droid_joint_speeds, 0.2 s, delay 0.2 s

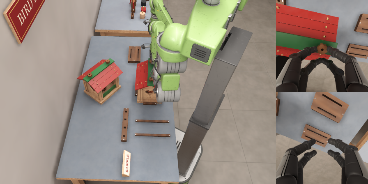R joints 30 6 39 69 118 150 122, 476 -426 200, 0 0 -100, 84 -55 0, 32, tips 18 -24 146, 18 24 146, -18 24 147, -18 -24 146. L joints -55 -12 66 59 63 -151 -114, 318 -146 230, -1 0 -100, 61 -79 -1, 21, tips 20 19 146, 18 -19 146, -18 -6 146, -18 5 147. Torso joints 840. Base. Camera -148 843 1254, 32 -54 -78, -85 -52 1

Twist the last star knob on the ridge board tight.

[0.00, 0.00, 0.00, 0.00, 0.00, 0.00, 0.00, 0.74, 0.000, 0.000, 0.000, 0.000, 0.000, 0.000, 0.000, 0.000, 0.000, 0.000, 0.000, 0.000, 0.00, -0.01, 0.00, 0.01, 0.00, 0.00, 0.00, 0.78, -0.001, 0.015, -0.003, 0.000, -0.013, -0.003, 0.000, -0.011, -0.002, 0.000, 0.011, -0.002, 0.000, 0.000, 0.000, 0.00]
